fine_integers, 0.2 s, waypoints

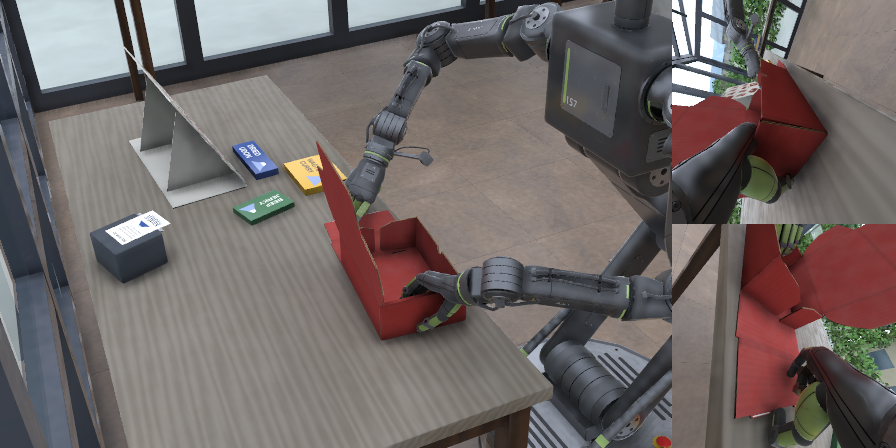R 482 -262 0, 33 -13 -94, 61 78 11, 29, tips 15 17 107, 16 77 108, 6 43 74, -10 40 66, -21 39 59. L 521 131 19, 52 -17 -84, 9 99 -14, 5, tips 11 -35 123, 20 -55 123, 3 -56 126, -12 -60 121, -28 -61 109. Base. Camera 1036 1166 975, -28 -80 -54, -93 37 -7
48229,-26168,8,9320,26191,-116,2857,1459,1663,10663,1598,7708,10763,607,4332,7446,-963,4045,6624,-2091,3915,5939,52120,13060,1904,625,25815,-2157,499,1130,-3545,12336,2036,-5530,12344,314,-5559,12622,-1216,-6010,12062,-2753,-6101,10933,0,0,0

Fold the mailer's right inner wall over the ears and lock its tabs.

48430,-25451,-215,9331,26211,-52,2908,1594,1663,10656,1557,7708,10752,582,4334,7478,-969,4066,6627,-2150,3915,6012,51934,13071,-84,763,25775,-2069,32,1626,-4608,12028,2030,-5344,12281,389,-4882,12340,-1201,-6037,12029,-2713,-6023,10927,-1,-7,-5
